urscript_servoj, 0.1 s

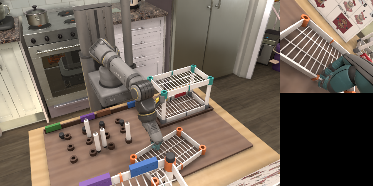R joints 29 55 48 59 -44 57 15, 639 -37 34, -23 1 -97, 97 -3 -23, 0, tips 12 32 104, 19 41 105, 7 44 104. Torso joints 473. Base. Camera 1136 -308 663, -75 33 -57, 43 90 -3
servoj([0.5112, 0.9538, 0.8397, 1.0292, -0.7641, 0.9985, 0.2618])
rq_move(255)
set_thumb([0.012, 0.032, 0.104])
set_index([0.019, 0.041, 0.105])
set_middle([0.007, 0.044, 0.104])
set_torso([0.473])
set_base([0.000, 0.000, 0.0000])

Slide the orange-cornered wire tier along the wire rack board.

servoj([0.5611, 0.9795, 0.8555, 0.9916, -0.7573, 1.0146, 0.1817])
set_thumb([0.018, 0.061, 0.088])
set_index([0.015, 0.027, 0.099])
set_middle([0.004, 0.032, 0.098])
